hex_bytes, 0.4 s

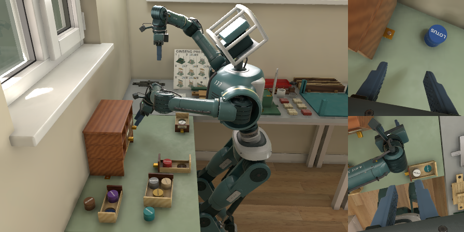R -68 421 1409, -1 100 0, 2 0 100, 27. L -192 765 1368, -52 85 -7, -12 0 99, 56. Base. Camera 851, 1 47 88, 100 -1 0

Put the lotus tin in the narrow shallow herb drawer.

800800800800800800C00ACDA109EC64D99BA487CC800800800
